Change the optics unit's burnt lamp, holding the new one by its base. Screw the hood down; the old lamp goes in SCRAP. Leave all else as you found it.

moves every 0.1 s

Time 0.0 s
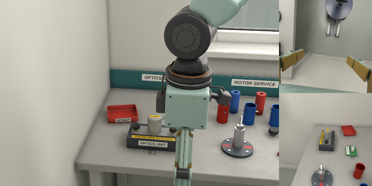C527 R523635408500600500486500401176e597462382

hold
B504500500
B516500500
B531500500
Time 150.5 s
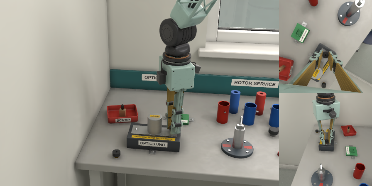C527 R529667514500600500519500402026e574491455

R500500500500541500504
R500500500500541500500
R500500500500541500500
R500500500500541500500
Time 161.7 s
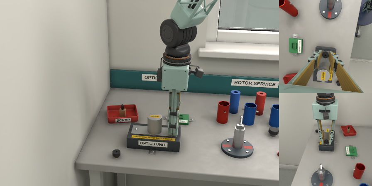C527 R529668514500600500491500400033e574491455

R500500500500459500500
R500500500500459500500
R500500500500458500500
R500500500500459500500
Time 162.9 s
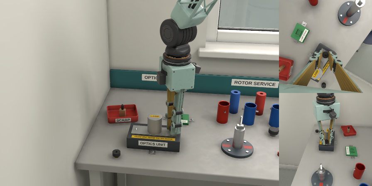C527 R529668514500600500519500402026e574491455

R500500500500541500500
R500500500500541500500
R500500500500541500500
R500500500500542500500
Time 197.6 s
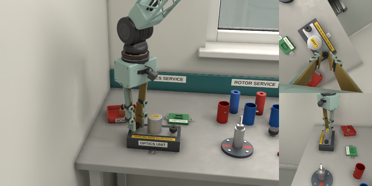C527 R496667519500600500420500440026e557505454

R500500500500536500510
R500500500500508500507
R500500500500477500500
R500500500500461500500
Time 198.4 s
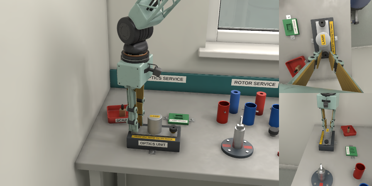C527 R496667519500600500470500405033e557505454

R500500500500459500500
R500500500500459500500
R500500500500459500500
R500500500500459500500
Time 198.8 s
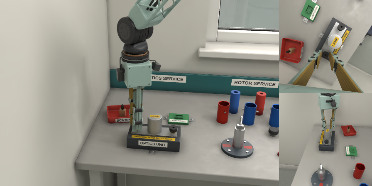C527 R496667519500600500530500404033e557505454

R500500500500459500500
R500500500500458500500
R500500500500458500500
R500500500500477500489
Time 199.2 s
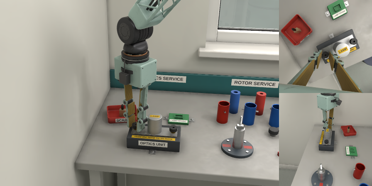C527 R496667519500600500578500437033e557505454

R500500500500510500500
R500500500500533500500
R500500500500541500500
R500500500500542500500
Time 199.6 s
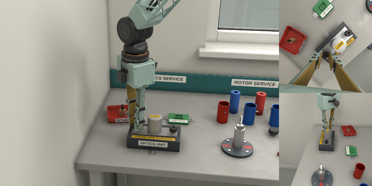C527 R496667519500600500543500410026e557505454

R500500500500542500492
R500500500500542500500
R500500500500542500500
R500500500500541500500
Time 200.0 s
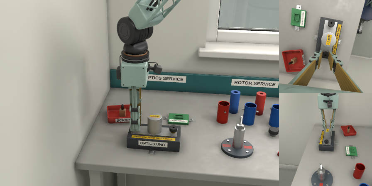C527 R496667519500600500490500400026e557505454

R500500500500541500500
R500500500500541500500
R500500500500541500500
R500500500500541500500
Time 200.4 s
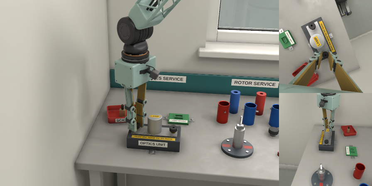C527 R496667519500600500430500429026e557505454

R500500500500541500500
R500500500500539500500
R500500500500525500500
hold
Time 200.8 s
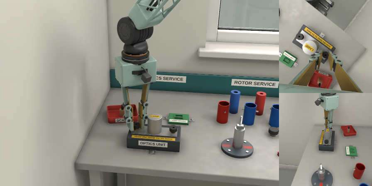C527 R496667519500600500406500466026e557505454

R500500500500501500500
hold
R500500500500497500510
R500500500500483500506
R500500500500468500500
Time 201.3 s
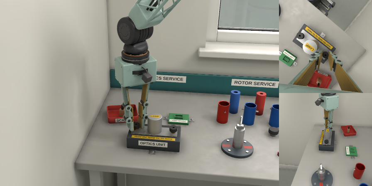C527 R496667519500600500410500457032e557505454

R500500500500460500500
R500500500500459500500
R500500500500459500500
R500500500500459500500
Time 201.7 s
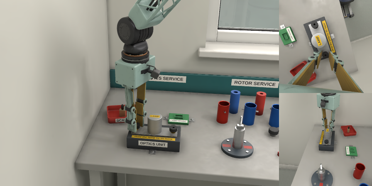C527 R496667519500600500449500414032e557505454

R500500500500458500500
R500500500500459500500
R500500500500459500500
R500500500500459500500
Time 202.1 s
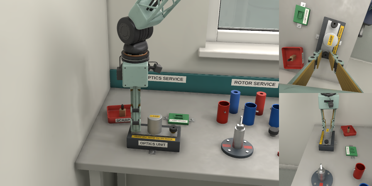C527 R496667519500600500507500400032e557505454

R500500500500459500500
R500500500500459500500
R500500500500459500500
R500500500500459500500
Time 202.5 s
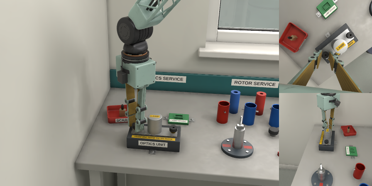C527 R496667519500600500563500422032e557505454

R500500500500477500489
R500500500500509501500
R500500500500533501500
R500500500500541500500
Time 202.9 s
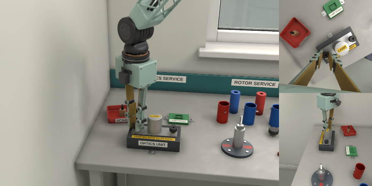C527 R496667519499600500562500421025e557505454

R500500500500542499500
R500500500500542500495
R500500500500542500500
R500500500500541500500
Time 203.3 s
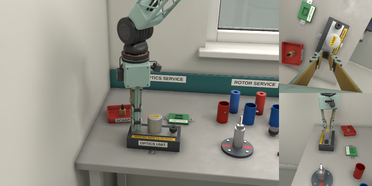C527 R496667519500600500505500400025e557505454

R500500500500541500500
R500500500500541500500
R500500500500541500500
R500500500500541500500
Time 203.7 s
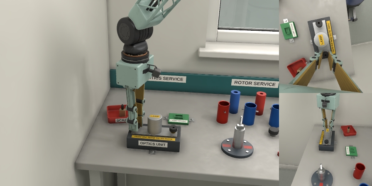C527 R496667519500600500448500415025e557505454

R500500500500541500500
R500500500500542500500
R500500500500536500510
R500500500500508500508
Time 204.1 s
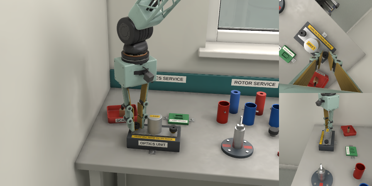C527 R496667519500600500409500458025e557505454

R500500500500477500500
R500500500500461500500
R500500500500458500500
R500500500500458500500
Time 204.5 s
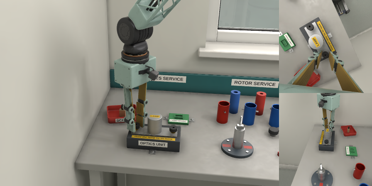C527 R496667519500600500436500423033e557505454

R500500500500458500500
R500500500500458500500
R500500500500459500500
R500500500500459500500
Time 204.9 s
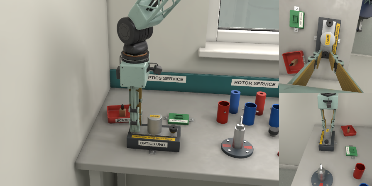C527 R496667519500600500492500400033e557505454

R500500500500459500500
R500500500500459500500
R500500500500459500500
R500500500500459500500
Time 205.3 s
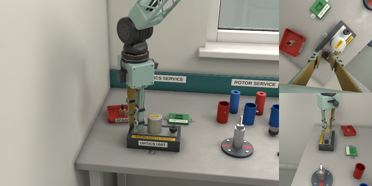C527 R496667519500600500544500410033e557505454

R500500500500459500500
R500500500500477500488
R500500500500509500500
R500500500500533500500
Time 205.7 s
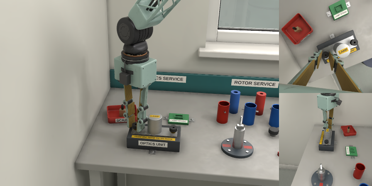C527 R496667519500600500573500431027e557505454

R500500500500541500500
R500500500500542500500
R500500500500542500492
R500500500500542500500
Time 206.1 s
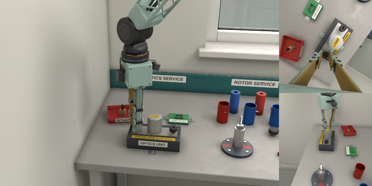C527 R496667519500600500521500402026e557505454

R500500500500541500500
R500500500500541500500
R500500500500541500500
R500500500500541500500
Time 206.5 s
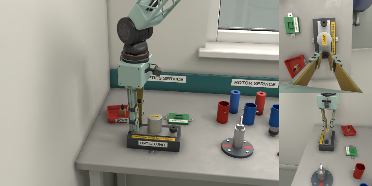C527 R496667519500600500461500408026e557505454

R500500500500541500500
R500500500500542500500
R500500500500541500500
R500500500500538500500
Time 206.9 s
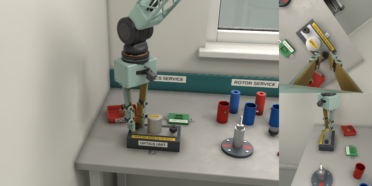C527 R496667519500600500415500447026e557505454

R500500500500524500500
R500500500500510500500
hold
hold
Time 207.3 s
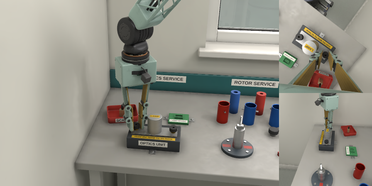C527 R496667519500600500406500467026e557505454

R500500500500483500510
R500500500500466500506
R500500500500458500500
R500499500500458500500
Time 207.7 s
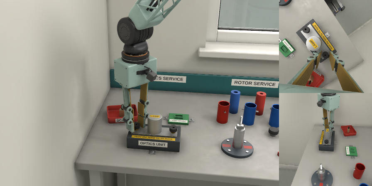C527 R496667519500600500426500433033e557505454

R500500500501459500500
R500500500501459500500
R500500500500459500500
R500500500500459500500
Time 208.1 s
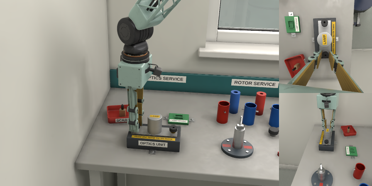C527 R496667519500600500477500403032e557505454

R500500500500459500500
R500500499500458500500
R500500500500458500500
R500500500500459500500
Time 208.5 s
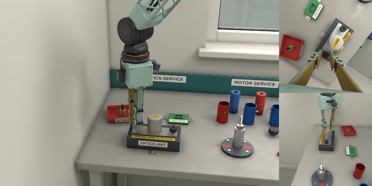C527 R496667519500600500537500407032e557505454

R500500500500459500500
R500500500500459500500
R500500500500477500489
R500500500500509500500
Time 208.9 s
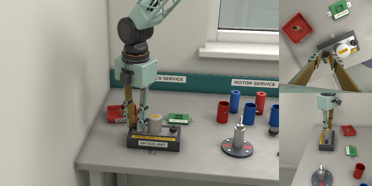C527 R496667519500600500578500437032e557505454

R500500500500533500500
R500500500500542500500
R500500500500542500500
R500500500500541500500
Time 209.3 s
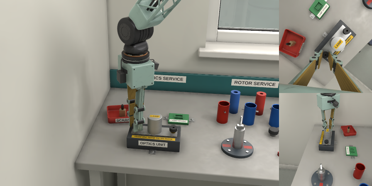C527 R496667519500600500535500406026e557505454

R500500500500541500493
R500500500500541500504
R500500500500541500500
R500500500500541500500
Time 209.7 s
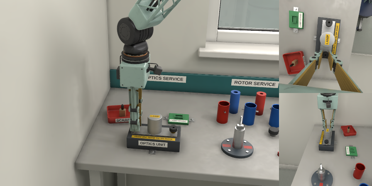C527 R496667519500600500476500403025e557505454

R500500500500542500500
R500500500500542500500
R500500500500541500500
R500500500500541500500
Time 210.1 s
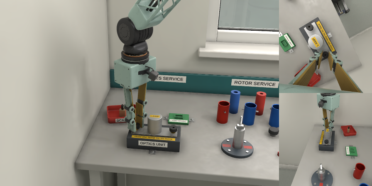C527 R496667519500600500429500429025e557505454

R500500500500536500510
R500500500500508500507
R500500500500477500500
R500500500500461500500
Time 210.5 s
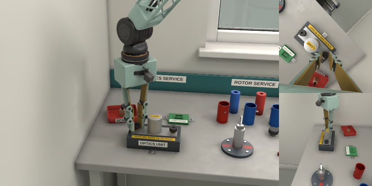C527 R496667519500600500416500446025e557505454

R500500500500458500500
R500500500500458500500
R500500500500458500500
R500500500500458500500
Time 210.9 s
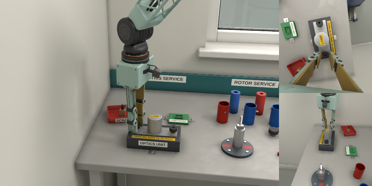C527 R496667519500600500463500407033e557505454

R500500500500459500500
R500500500500459500500
R500500500500459500500
R500500500500459500500
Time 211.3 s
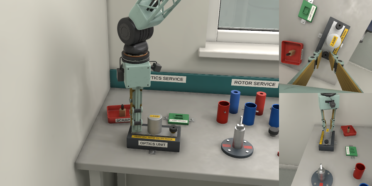C527 R496667519500600500522500403033e557505454

R500500500500459500500
R500500500500459500500
R501500500500459500500
R501500500500477500489
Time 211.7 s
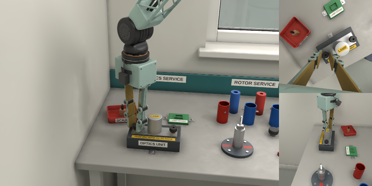C527 R496667519500600500574500433033e557505454

R500500500500509500500
R499500500500533500500
R500500500500541500500
R500500500500542500500
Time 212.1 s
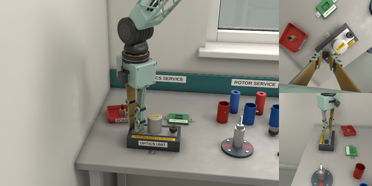C527 R496667519500600500549500413026e557505454

R500500500500542500500
R500500500500542500493
R500500500500541500504
R500500500500541500500
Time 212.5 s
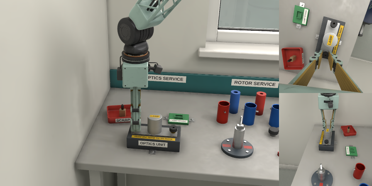C527 R496667519500600500490500400026e557505454

R500500500500541500500
R500500500500541500500
R500500500500541500500
R500500500500542500500
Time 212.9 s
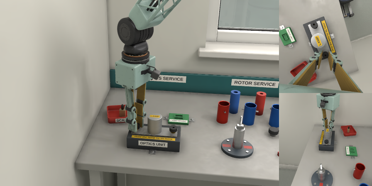C527 R496667519500600500436500423026e557505454

R500500500500542500500
R500500500500539500500
R500500500500524500500
hold
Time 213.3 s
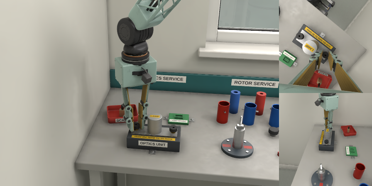C527 R496668519500600500406500465026e557505454

R500500500500501500500
hold
R500500500500497500510
R500500500500483500507
